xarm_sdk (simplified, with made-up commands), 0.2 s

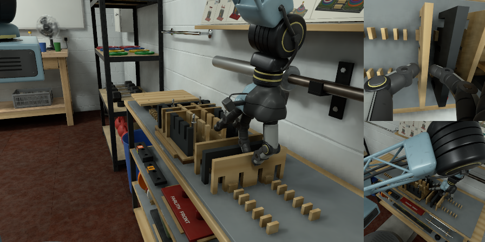R 606 -360 106, 2 13 -99, 11 99 13, 17, tips 0 -21 176, 30 123 159, 0 19 178, -30 125 157. Camera 180 -799 389, 44 83 -33, 89 -47 1
arm.set_servo_cartesian([606.4, -360.0, 105.5, 172.4, 0.2, 173.8])
arm.set_gripper_position(94)
arm.move_thumb(0.0, -21.1, 175.7)
arm.move_index(30.3, 122.7, 158.8)
arm.move_middle(0.0, 19.0, 178.0)
arm.move_ring(-30.3, 124.7, 157.0)

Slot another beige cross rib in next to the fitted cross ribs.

arm.set_servo_cartesian([606.1, -360.0, 105.7, 172.4, 0.3, 173.8])
arm.set_gripper_position(73)
arm.move_thumb(0.0, -18.1, 175.7)
arm.move_index(30.3, 124.9, 156.8)
arm.move_middle(0.0, 16.0, 178.0)
arm.move_ring(-30.3, 124.2, 157.6)
